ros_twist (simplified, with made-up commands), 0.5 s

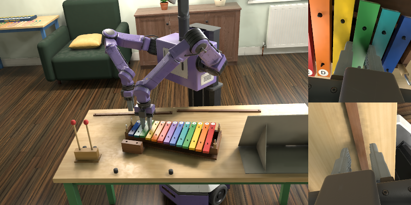R 390 -116 51, 0 0 -100, -70 -71 0, 35. L 478 146 77, 0 0 -100, 53 -85 0, 25. Base. Camera 1221 1204 913, -53 -70 -48, -77 64 -8

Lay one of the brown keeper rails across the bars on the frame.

right_twist: {linear: {x: 0.001, y: 0.002, z: -0.054}, angular: {x: 0.00, y: 0.00, z: 0.00}}
right_gripper: {position: 0.035}
left_twist: {linear: {x: 0.000, y: 0.000, z: 0.000}, angular: {x: 0.00, y: 0.00, z: 0.00}}
left_gripper: {position: 0.017}
cmd_vel: {linear: {x: 0.000, y: 0.000}, angular: {z: 0.000}}
